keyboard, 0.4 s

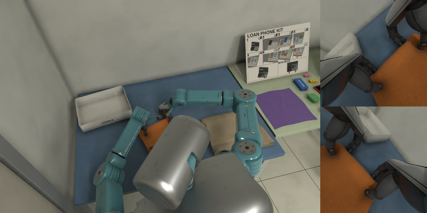R -18 959 754, 5 98 -17, -63 16 75, 36, tips 15 21 125, 21 71 126, 4 72 125. L -139 960 686, 11 98 -15, 42 -18 -89, 36, tips 15 -20 125, 21 -71 126, 4 -72 126. Base. Camera 1781, -4 75 66, 100 6 0

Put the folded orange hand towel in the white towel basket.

R> d4 r2 s5 i1 j1 x30 thumb 1 19 -5 index 0 -12 -3 middle 1 -6 -2 L> d2 r2 s5 i1 j1 x8 thumb 0 -1 0 index 0 4 0 middle 0 4 0
